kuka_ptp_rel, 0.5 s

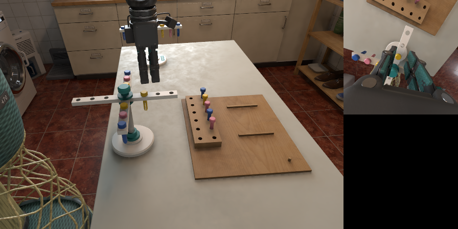R joints 136 25 57 114 -55 -68 65, 612 -4 254, 1 -1 -100, 7 -100 1, 30. Torso joints 589. Base. Camera 623 -602 573, 6 78 -62, 99 -10 -2

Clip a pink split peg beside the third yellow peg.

PTP_REL {A1 -5.51, A2 0.35, A3 3.10, A4 -6.72, A5 -2.77, A6 -4.10, A7 -22.66}
